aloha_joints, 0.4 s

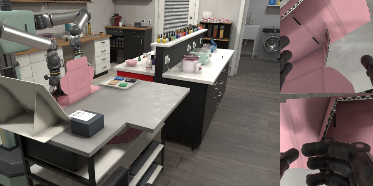R joints 96 22 -116 87 -66 6 64, 559 -122 47, 0 0 -100, -3 100 0, 17, tips 0 -51 142, 23 -18 116, 0 -17 120, -23 -21 113. L joints 102 38 -114 114 -62 -15 37, 551 151 113, 33 -8 -94, 56 82 13, 106, tips 0 63 145, 23 -62 147, 0 -61 147, -23 -62 147. Torso joints 732. Base. Camera 1583 -1079 588, -41 84 -36, 90 44 1
[1.788, 0.664, -1.986, 1.985, -1.075, -0.258, 0.649, 0.84, 0.000, 0.063, 0.145, 0.023, -0.062, 0.147, 0.000, -0.061, 0.147, -0.023, -0.062, 0.147, 1.668, 0.376, -2.019, 1.525, -1.158, 0.104, 1.117, 0.13, 0.000, -0.051, 0.142, 0.023, -0.018, 0.116, 0.000, -0.017, 0.120, -0.023, -0.021, 0.113, 0.732, 0.000, 0.000, 0.000]

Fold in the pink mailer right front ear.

[1.784, 0.778, -2.042, 2.049, -0.924, -0.343, 0.319, 0.64, 0.000, 0.054, 0.146, 0.023, -0.044, 0.147, 0.000, -0.043, 0.147, -0.023, -0.043, 0.147, 1.647, 0.366, -2.030, 1.509, -1.145, 0.100, 1.110, 0.13, 0.000, -0.052, 0.142, 0.023, -0.011, 0.124, 0.000, -0.017, 0.120, -0.023, -0.013, 0.122, 0.734, 0.000, 0.000, 0.000]
